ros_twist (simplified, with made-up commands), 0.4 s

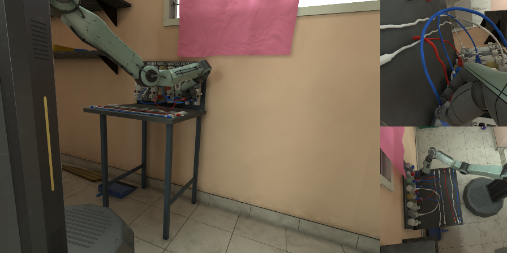R 735 -332 801, 63 -11 -77, 17 98 0, 0, tips 19 43 148, 22 67 151, 8 53 89, -13 48 80. Base. Camera -565 -648 887, 95 23 -20, 24 -97 5

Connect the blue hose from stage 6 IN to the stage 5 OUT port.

twist: {linear: {x: 0.015, y: -0.003, z: 0.002}, angular: {x: 0.00, y: 0.00, z: 0.00}}
gripper: {position: 0.000}
thumb: {thumb_x: 0.010, thumb_y: 0.074, thumb_z: -0.032}
index: {index_x: 0.017, index_y: -0.073, index_z: -0.037}
middle: {middle_x: 0.000, middle_y: -0.001, middle_z: -0.009}
ring: {ring_x: 0.000, ring_y: 0.000, ring_z: -0.009}
cmd_vel: {linear: {x: 0.000, y: 0.000}, angular: {z: 0.000}}
